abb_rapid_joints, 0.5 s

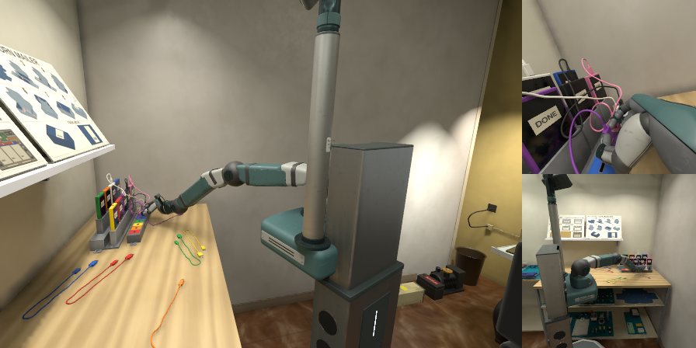R joints -25 86 42 -21 68, 830 405 51, 40 81 -43, 91 -39 12, 4, tips 18 34 107, 18 60 108, 7 45 62. Torso joints 650. Base. Camera -462 631 501, 79 -58 -20, -59 -81 3
MoveAbsJ [-25.3,85.7,41.9,-21.5,68.2], vmax, fine, tool0;
g_MoveTo 4.0;
Set_thumb [18.1,33.6,106.5];
Set_index [18.1,60.1,108.0];
Set_middle [6.6,45.1,62.5];
Set_torso [649.6];
Set_base [0.0,0.0,0.0];

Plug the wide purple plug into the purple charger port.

MoveAbsJ [-25.4,89.1,37.4,-19.8,68.4], vmax, fine, tool0;
g_MoveTo 0.5;
Set_thumb [21.1,56.6,91.5];
Set_index [23.1,39.1,94.0];
Set_middle [6.6,45.1,62.4];
